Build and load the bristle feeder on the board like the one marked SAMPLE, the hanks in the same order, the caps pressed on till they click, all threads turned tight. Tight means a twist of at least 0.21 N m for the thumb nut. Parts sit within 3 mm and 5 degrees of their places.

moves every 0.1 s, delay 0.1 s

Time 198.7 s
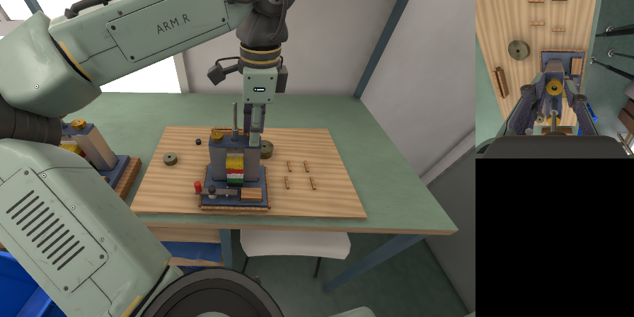C546 R510568331500600501519501402033e433533291 E483547

R500500500500463500500e500500500
hold
R500500500500516500500
R500500500500542500500
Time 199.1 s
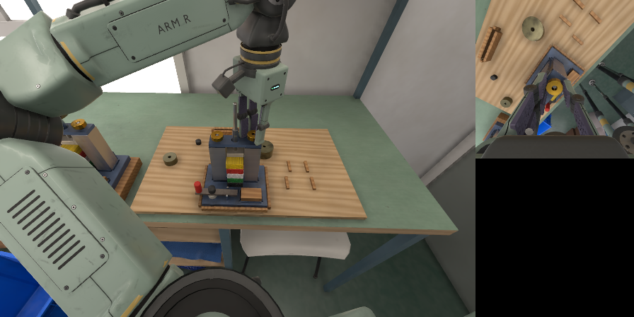C546 R510568331500600501555501417027e433535293 E483547

R500500500500553500500e502526522
R500500499500555500500e501512510
R500500499500556500500e499500499
R500500500500556500500e500499499
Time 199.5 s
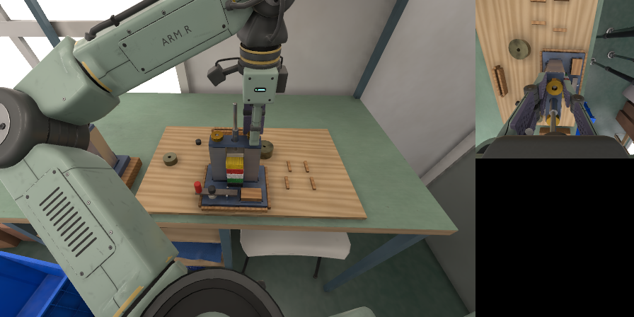C546 R510568331500600501481501402026e433542298 E483547

R500500500500556501500e501500501
R500500500500552501500e499498498
R500500500500532500500e499496496
R500500500500511500500
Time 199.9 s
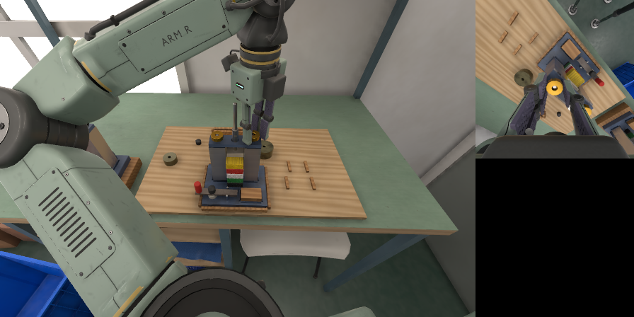C546 R510568331500600501418500443026e433541297 E483547

hold
hold
R500500500500504500510
R500500500500504500507
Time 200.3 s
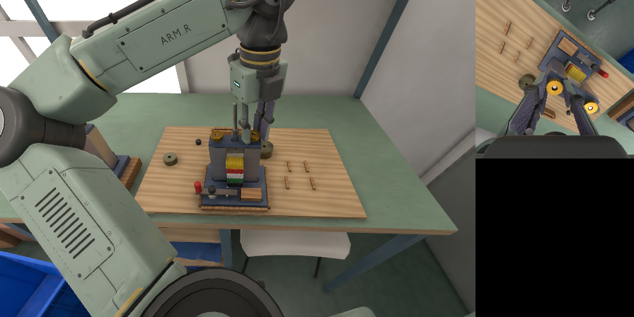C546 R510568331500600501415500447026e433541298 E483547

R500500500500483500500
R500500500500459500500e499476481
R500500499500447500500
R500499500500444499500e500486488
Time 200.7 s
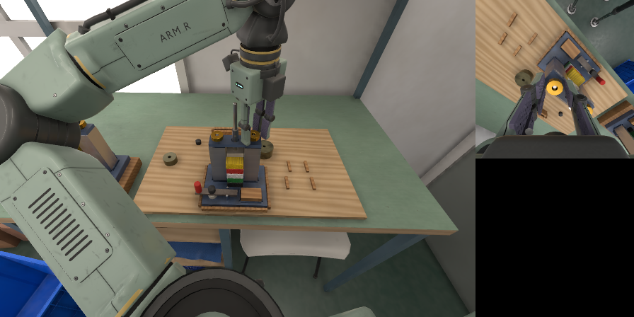C546 R510568331500600501440500420033e433534291 E483547

R501500500500446499500e500499499
R500500501500445499500e500501501
R500500500500444500500e500500500
R500500500500447500490e500501501
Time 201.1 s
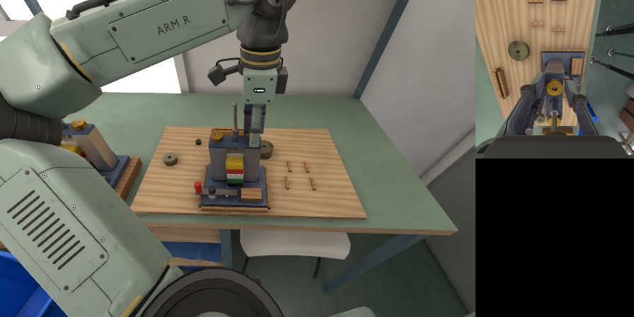C546 R510568331500600501518501402033e433533291 E483547

R500500500500463500500
hold
R500500500500516500500
R500500499500542500500
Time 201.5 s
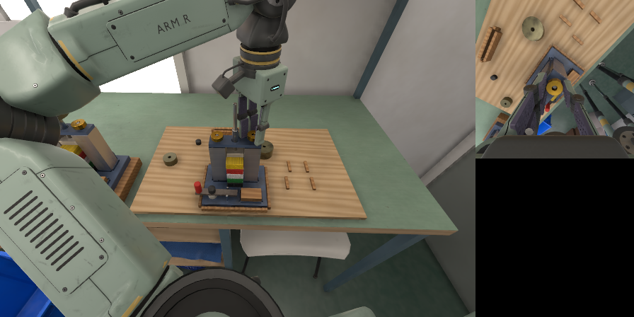C546 R510568331500600501555501417027e433535292 E483547

R500500500500553500500e501527522
R500500500500556500500e501515512
R500500500500556500500e501504503
R500500499500555501500e500500500
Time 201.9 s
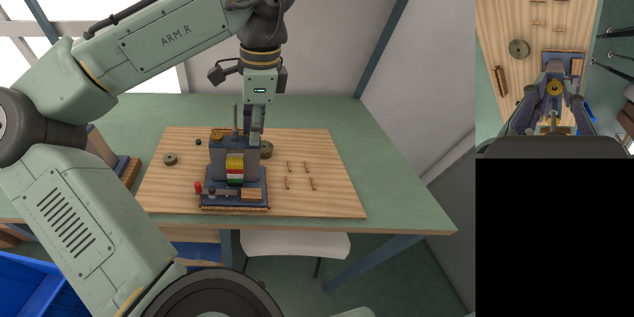C546 R510568331500600501480501402026e433542298 E483547

R500500499500556501500e501502502
R500500500500553500507e500502502
R500500500500536500500e500502501
R500500500500516500500e500495497
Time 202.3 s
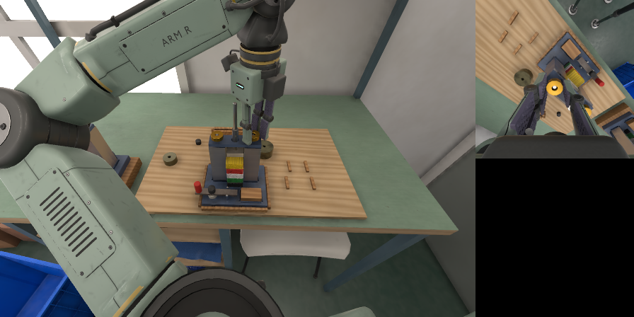C546 R510568331500600501417501444028e433543298 E483547

R500500500500485500500e499483487
R500499500500458500500
R500500499500446500500
R500500500500445499500e500488489
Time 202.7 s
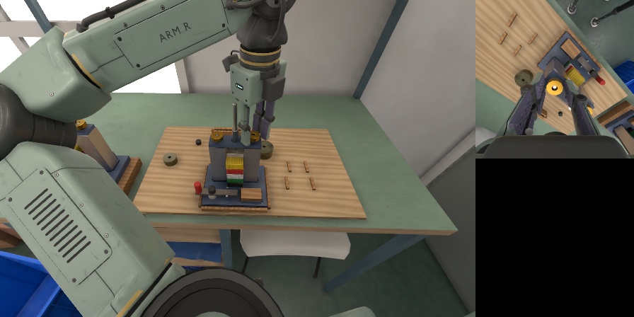C546 R510568331500600501440500420033e433534292 E483547

R500500500500445499500e500498497
R500500501500444499500e500503502
R500500500500444500500e500501501
R501500500500447500490e500499500
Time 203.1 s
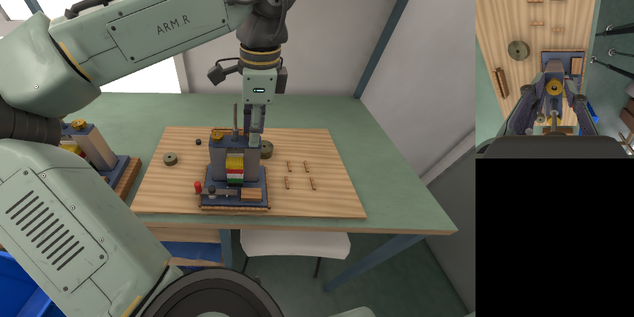C546 R510568331500600501519501402033e433533291 E483547

R500500500500464500500
R500500500500485500500
R500500500500516500500
R501500500500542500500
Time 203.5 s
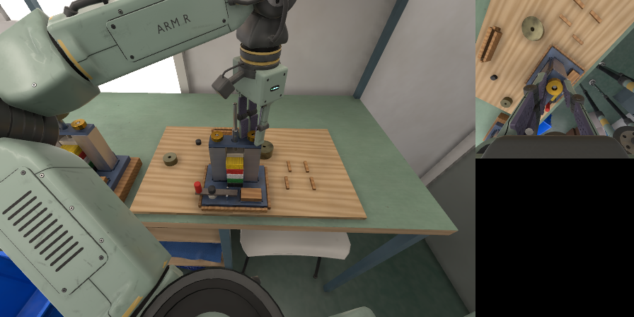C546 R510568331500600501555501417027e433534292 E483547

R500500500500553500500e500530524
R500500500500556500500e501518514
R500500500500556500500e501505504
R500500500500556500500e500498498
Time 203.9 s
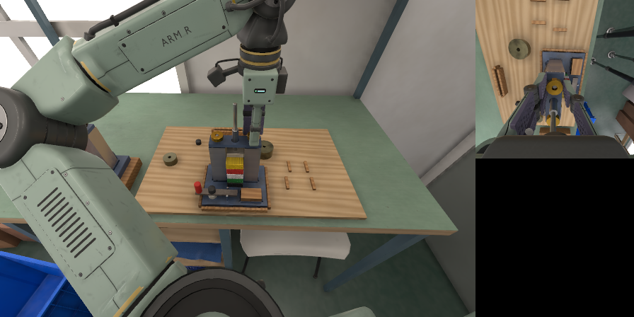C546 R510568331500600501481501402026e433542298 E483547

R500500499500556500500e500499499
R500500499500552501507e501500501
R500500499500537501500e501503503
R500500499500515500500
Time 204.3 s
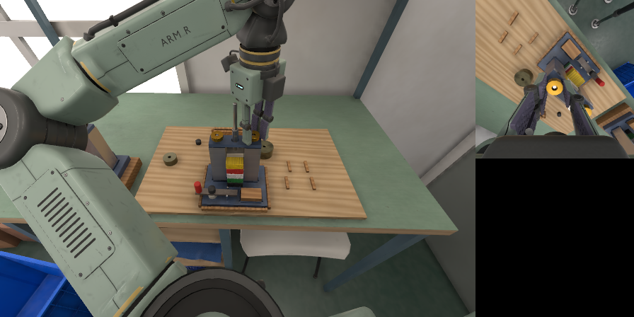C546 R510568331500600501417500444029e433542298 E483547

R501500500500484499500
R501500501500458499500e499476481
R500499500500446500500
R500499500500444500500e501480484
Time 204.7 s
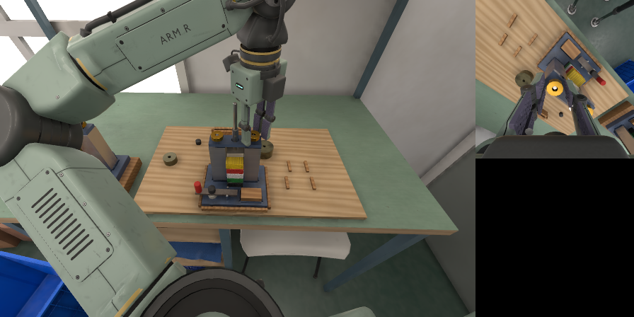C546 R510568331500600501440501420033e433534292 E483547

R500500500500444499500e500496496
R500501501500444499500e499501500
R500500500500445499500e500503503
R500500500500447500490e500498499
